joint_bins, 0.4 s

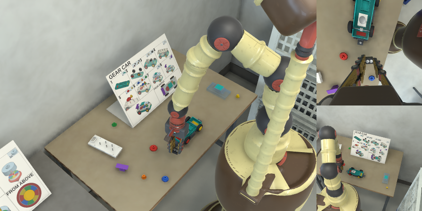R joints -23 6 42 117 2 14 97, 365 144 78, 0 1 -100, -97 -22 0, 25. Torso joints 279. Base. Camera -193 903 1446, 43 -50 -75, -76 -64 -1

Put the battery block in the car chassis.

148 122 126 132 125 132 54 27 128 128 128 128
